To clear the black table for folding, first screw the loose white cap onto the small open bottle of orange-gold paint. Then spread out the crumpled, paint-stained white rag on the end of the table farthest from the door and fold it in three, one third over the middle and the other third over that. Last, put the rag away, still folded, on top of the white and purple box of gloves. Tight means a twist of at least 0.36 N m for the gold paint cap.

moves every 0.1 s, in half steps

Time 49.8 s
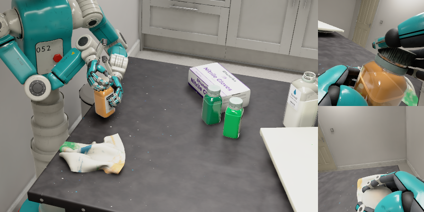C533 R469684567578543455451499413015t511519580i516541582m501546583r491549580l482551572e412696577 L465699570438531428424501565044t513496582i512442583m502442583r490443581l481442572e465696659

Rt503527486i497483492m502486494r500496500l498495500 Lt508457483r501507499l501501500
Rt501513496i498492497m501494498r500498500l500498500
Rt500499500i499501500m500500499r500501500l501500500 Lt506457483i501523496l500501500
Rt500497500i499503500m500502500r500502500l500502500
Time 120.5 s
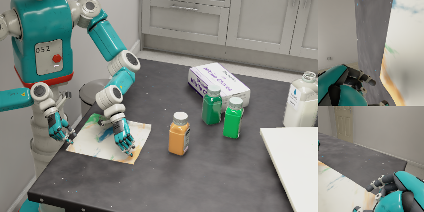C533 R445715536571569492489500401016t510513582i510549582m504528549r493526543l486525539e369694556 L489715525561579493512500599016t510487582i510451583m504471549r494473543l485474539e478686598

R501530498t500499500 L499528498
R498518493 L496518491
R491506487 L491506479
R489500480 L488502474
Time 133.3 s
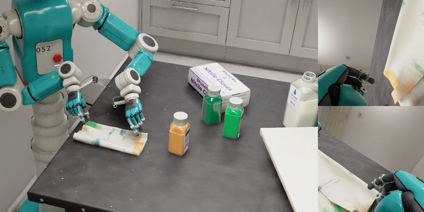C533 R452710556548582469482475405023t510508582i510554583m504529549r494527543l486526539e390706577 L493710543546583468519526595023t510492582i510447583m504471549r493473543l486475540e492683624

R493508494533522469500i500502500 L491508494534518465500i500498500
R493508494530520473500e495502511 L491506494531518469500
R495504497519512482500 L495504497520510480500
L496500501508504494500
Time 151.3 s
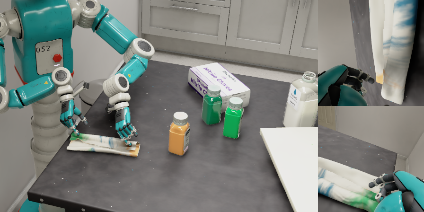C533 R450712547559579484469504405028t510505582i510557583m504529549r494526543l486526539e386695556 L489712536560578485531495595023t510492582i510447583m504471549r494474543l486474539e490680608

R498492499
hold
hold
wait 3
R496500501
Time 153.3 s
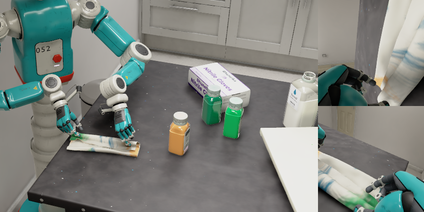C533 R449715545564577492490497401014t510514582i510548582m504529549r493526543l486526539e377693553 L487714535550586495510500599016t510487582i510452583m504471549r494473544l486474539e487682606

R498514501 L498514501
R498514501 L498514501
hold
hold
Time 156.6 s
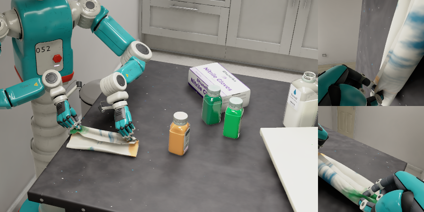C533 R449711547564577492490497401000t510525581i511535581m504529545r494527540l486527536e379693553 L487711535550587495510500599000t510475581i511465581m504471545r494473540l486474536e488681606

R498494499 L498494501
R498478491 L497476495
R498460483 L497458487
R497448479 L497448481
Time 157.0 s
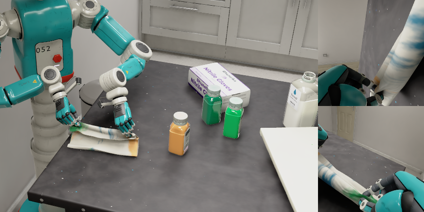C533 R449706544564577492490497401000t510525581i511535581m504529545r494527540l486527536e379691551 L487706533550587495510500599000t510475581i511465581m504471545r494473540l486474536e488680604

R495446478 L495446480
R494446476e502470476 L495446480
R494446474e502468476 L497446481
R496446474e503470480 L495446478
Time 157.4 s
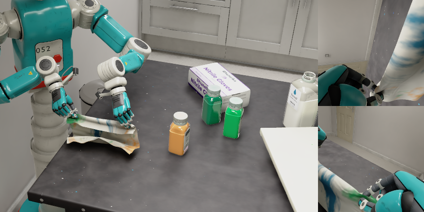C533 R448695539564577492490497401000t510525581i511535581m504529545r494527540l486527536e379685547 L486695528550587495510500599000t510475581i511465581m504471545r494473540l486474536e487674599

R496448474e503472482 L495448478
R494450474 L497450479
R496454476 L497454481
R498470485 L497470489
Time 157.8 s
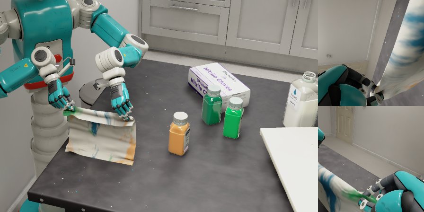C533 R448685533564577492490498401000t510525581i511535581m504529545r494527540l486527536e380680543 L486685523550587495510500599000t510475581i511465581m504471545r494473540l486474536e485668593

hold
hold
R499498504
hold
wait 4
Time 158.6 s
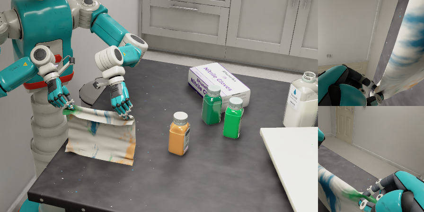C533 R447684533564577492490497401000t510525581i511535581m504529545r494527540l486527536e380679543 L486684523550587495510500599000t510475581i511465581m504471545r494473540l486474536e484668592

R505514520500504500500 L505512520500504500500
R509528537500508500500 L510526540500508500500e526514536
R513534547500510500500 L514534549500508500500
R513534547500510500500 L512534549500508500500
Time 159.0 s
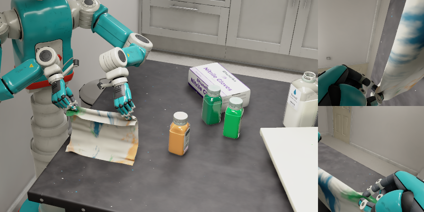C533 R449689538563577489486498401000t510525581i511535581m504529545r494527540l486527536e384683545 L488689529550587493514500599000t510475581i511465581m504471545r494473540l486474536e489670599

R512534542 L511534546500508500500
R510534540500504500500 L510534542
R510534540 L510534540500502500500
R509534537500502500500 L511534538
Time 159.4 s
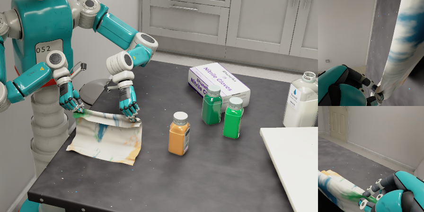C533 R452696547563577487482498402000t510525581i511535581m504529545r494527540l486527536e389688550 L490697538549587491518500598000t510475581i511465581m504471545r494473540l486474536e493674609

R509534536e514514516 L509532537
R509534536 L509532536
R507534535 L509534536
R507534535 L507534535
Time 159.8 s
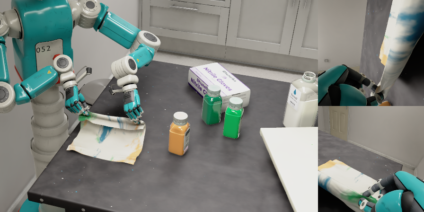C533 R454704554563577486481497402000t510525581i511535581m504529545r494527540l486527536e392692554 L493704545549587491518500598000t510475581i511465581m504471545r494473540l486474536e495677617

R509532536 L507532535
R508530533 L508530533
R503518521 L505518522
hold
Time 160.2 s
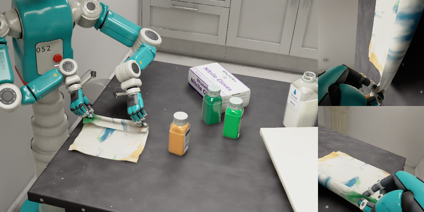C533 R457710560563577486482497402000t510525581i511535581m504529545r494527540l486527536e394695558 L495710552549587491518500598000t510475581i511465581m504471545r494473540l486474536e495677624

hold
R498500499
hold
hold
hold
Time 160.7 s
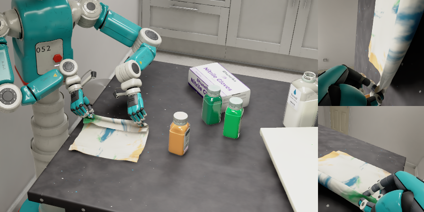C533 R457710560563577486482498402000t510525581i511535581m504529545r494527540l486527536e394695558 L495710552549587491518500598000t510475581i511465581m504471545r494473540l486474536e495677624

R494502492 L494504492
R491508485 L490508483
R492512481 L489510479
R492514483 L490512481
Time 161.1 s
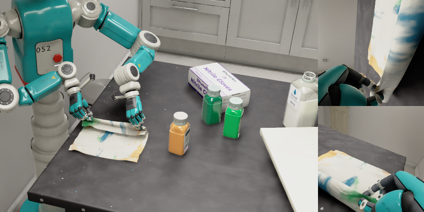C533 R456712558563577486482498402000t510525581i511535581m504529545r494527540l486527536e392695557 L494712548549587491518500598000t510475581i511465581m504471545r494473540l486474536e494679621

R493514488 L492514483
R496514491e494496492 L493514488
R496514493 L494514490
R495516495 L496516493
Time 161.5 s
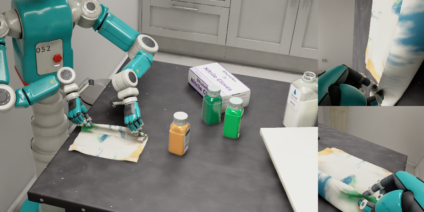C533 R455715555563577486482498402000t510525581i511535581m504529545r494527540l486527536e390695556 L493715545549587491518500598000t510475581i511465581m504471545r494473540l486474536e492681618

R495516497 L493516494
R497514497 L495516495
R497510497t500499500i500501500 L497512497t500501500i500498500m500500501r500500501l500500501
R498506499t500492501i499508501m500499502r500499502l500500501 L496506499t500507501i499492501m500501502r500500502l500500502
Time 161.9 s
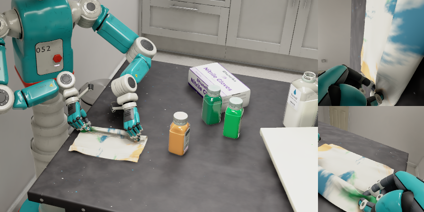C533 R455718554563577486482498402000t510525581i511536582m504529545r494527540l486527536e388695557 L493718544549587491518500598000t510475581i511464581m504471545r494473540l486474536e491683617

R498502499t500488501i499513501m500500504r500499503l500500502 Lt500511501i499488501m500500503
R496498499 L496498499t500510501m500500503r500500502
R495498497m500500502l500499502 L497498497i500492501l500500501
R495498495m500500501l500499502 L497498495i500496501r500500501
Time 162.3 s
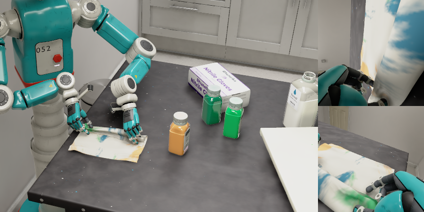C533 R454719554563577486482498402014t510514582i510548583m504529549r494526543l486526538e388695557 L492719543549587491518500598012t510485582i510453582m504471548r494473542l486474538e491683616

R496498493r500500501 L496498493r500500501l500500501
R496498493 L496500493l501500501
R496500493 L495500495
R495500495 L495498497
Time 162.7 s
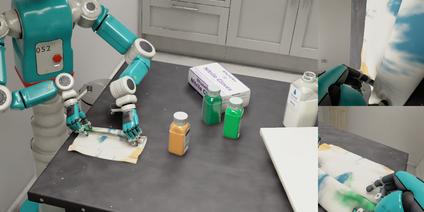C533 R454718552563577486482498402015t510513582i510549583m504529549r494526544l486526540e387695556 L492719542549587491518500598014t510486582i510452583m504471549r494473543l486474539e490683615

L497498497
R498498499
R498492499 L498494501i499500500
R498486501 L498486501
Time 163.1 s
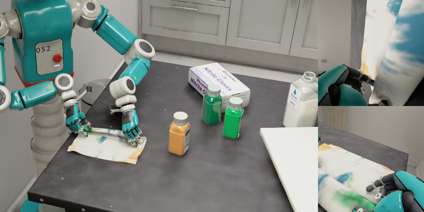C533 R454718552563577486482498402015t510513582i510549583m504529549r494526544l486526540e387695556 L492718541549587491518500598014t510486582i510452583m504471549r494473543l486474539e490683614

R498478501 L498476501
R498470501 L498470501i500501500
R498466501 L498466501
R498468501e509486488 L498466501
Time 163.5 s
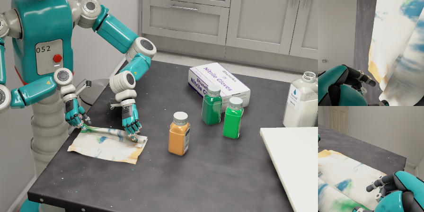C533 R454713552563577486482498402015t510513582i510549583m504529549r494526544l486526540e387694555 L492713541549587491518500598014t510486582i509452583m504471549r494473543l486474539e491681614

R498478501 L498478501
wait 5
L496500501
hold
hold
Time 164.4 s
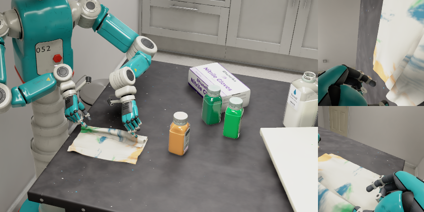C533 R454710552563577486482498402015t510513582i510549583m504529549r494526544l486526540e388692553 L491710541549587491518500598014t510486582i510452583m504471549r494473543l486474539e492680614

hold
R502500501499504498500t500505500i500496500 L493498502503504505500t500496500i500505500
R506502500499506498500 L487500503503508511500
R506504500499508498500i500496500 L484500504502508515500t500496500
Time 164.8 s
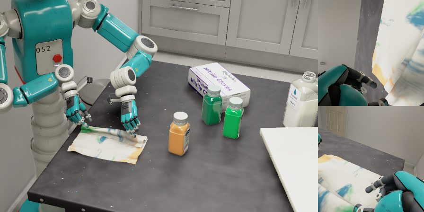C533 R455710551563576484479497402010t510517582i510546583m504529549r494526544l486526540e389693554 L490711541544589491522500598009t510483582i510456583m504471549r494473543l486474539e492680614

R506504500499508496500t500503499i500497499 L486500505504508518500t500496500i501506499
R506504500499508496500t501515495i502485495m500500499r500500499l500500499 L486500505504508516500t501489497i502512496m500500499r500500499l500500499
R504504499499506498500t500505499i501494499m500500499 L487502503503506513500t500499500i500499500m500500501r500500501l500500501
R501508496501504498500t501516494i502485494m500500498 L490508499502504509500
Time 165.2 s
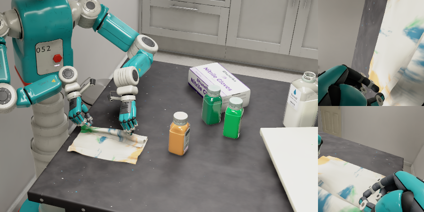C533 R456712551564574480474497404000t511526580i511536580m504529548r494526543l486526539e391694556 L487711542534594491526500596000t510477581i511462582m504471549r494473543l486474539e492679614

R496516493t499493503i499507503m500500501r500500501l500500501 L493516494i499493502m500500501r500500501l500500501
R493522488i499508503l500500501 L492520490
R493522488 L491522487
R493520488 L493520486
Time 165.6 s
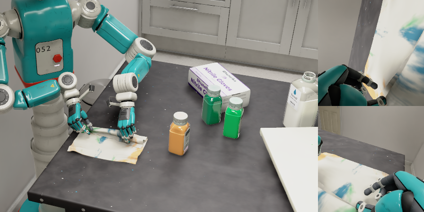C533 R456716549564574480473498404005t510520582i510542583m504529549r494526544l486526540e389694556 L486716539533594491527500596006t510481582i510457583m504471549r494473544l486474540e491681612

R493516488t500498500 L493516488
R494510490 L494510490
R496506493 L496506493
R495504495 L497502495
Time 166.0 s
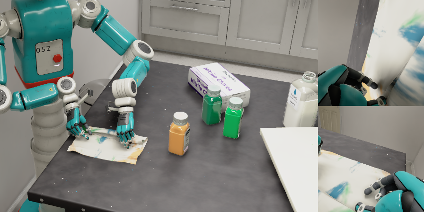C533 R455718546564574480473498404007t510519582i510543583m504529549r494526544l486526540e388695556 L486718537533594491527500596006t510481582i510457583m504471549r494473544l486474540e489682610

R497500495
R497494495 L497494497
R497488497 L497488497
R497478497 L495478497
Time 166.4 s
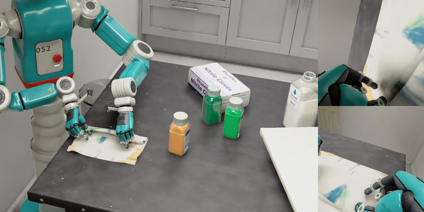C533 R455717545564574480473498404007t510519582i510543583m504529549r494526544l486526540e387694555 L485717536533594491527500596006t510481582i510457583m504471549r494473544l486474540e489682609

R497470497e504486486 L495470497
R497466497 L497466497
R497468497 L496468499
R496478499 L498478501
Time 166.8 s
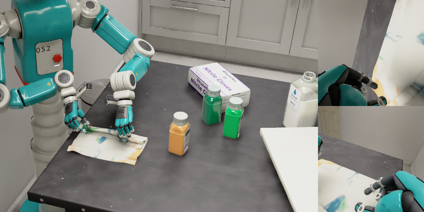C533 R454711544564574480473498404007t510519582i510543583m504529549r494526544l486526540e388692553 L485711535533594491527500596006t510481582i510457583m504471549r494473544l486474540e490680608

L498490501
hold
hold
R487502486499494498500t500493500i500507500 L502502484497494489500t500508500i500492500
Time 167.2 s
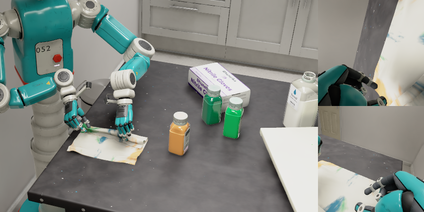C533 R454710544564574481474498404007t510519582i510543583m504529549r494526544l486526540e388692553 L485710535534594491526500596007t510481582i510457583m504471549r494473544l486474540e490679608

R474504473500488494500 L507504467495488478500
R467504467502486492500 L509504459495484472500
R467502467502486492500t500497500 L509504459494484469500
R469502469502484494500 L510504461495486470500
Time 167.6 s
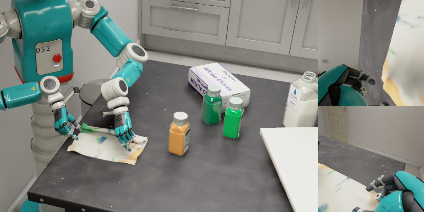C533 R448711537570571488484499401017t510512582i510550583m504529549r494526544l486526540e377689550 L488711526553585492516499599018t510489582i510450583m504471549r494473544l486474540e485680600

R472502472502486494500e452474487 L509504465494488474500
R482500483501492496500 L506502479496492482500
R493500494
hold
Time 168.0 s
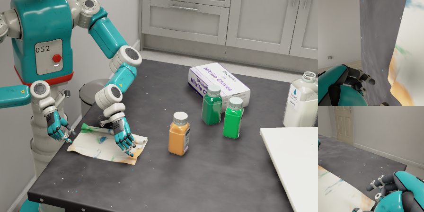C533 R445712534572569492489500401018t510512582i510550583m504529549r494526544l486526540e370686548 L489712522562579493511500599018t510489582i510449583m504471549r494473544l486474540e480680595

hold
R499498502
L499498504
R500508500i500501500 L499508504
R504526499 L498524506
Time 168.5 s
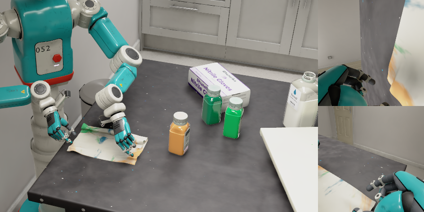C533 R445712534571569492489500401018t510512582i510550583m504529549r494526544l486526540e370686549 L489712522561579493511500599018t510489582i510449583m504471549r494473544l486474540e480680595

R504536501 L500534506
R501534502 L500532506
R499524502 L499522504
hold
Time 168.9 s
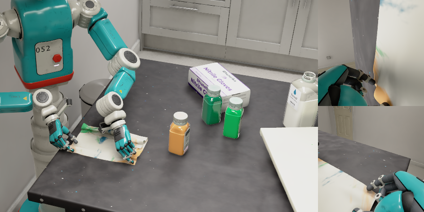C533 R446719533572569492489500401018t510511582i510551583m504529549r494526544l486526540e371688551 L490719523561579493511500599018t510489582i510450583m504471549r494473544l486474540e478683595

R499502502
Ri499500500
Rt499505500i499495500 Lt501495500i501505500
hold
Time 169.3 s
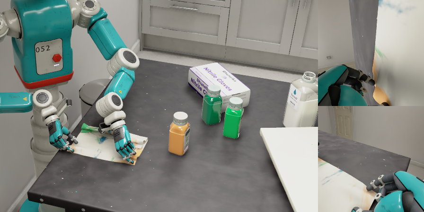C533 R446719533572569492489500401016t511513582i511550583m504529549r494526544l486526540e371689551 L489719523562579493511500599016t509487582i509450583m504471549r494473544l486474540e478683595

Li501506500
Rt499505500i499494500 Lt500496500i500506500
Rt499505500i499493500 Lt500496500i500506500
Ri499493499 Li501507499
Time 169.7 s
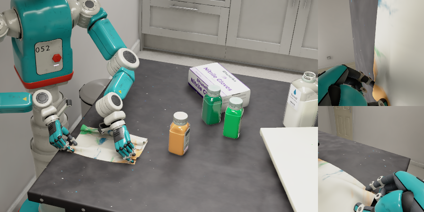C533 R446719533572569492489500401010t511518582i511548584m504529549r494526544l486526540e371688551 L489719522562579493511500599010t509483582i509454583m504472549r494473544l486474540e478683595

Rt499504500i500490499 Lt500496500i501508499
Rt499505500i500490499 Li501508499
Rt499505500 Lt501496500
Rt499506500i500493500 Lt501496500i501506500
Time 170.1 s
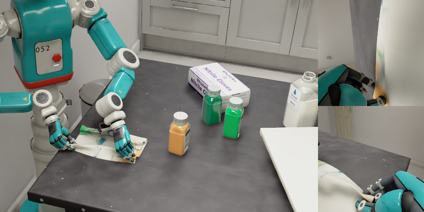C533 R446719533572569492489500401001t511523583i511539583m504529549r494526544l486526540e371689551 L489719522561579493511500599004t510479582i510458583m504472549r494473544l486474540e478683595

Rt498506499i500494499 Li501506500
Rt499507500i501493499 Lt500496500i501507499
Rt499507499i501493498 Lt500496500i501509498
Rt499508499 Lt500496500
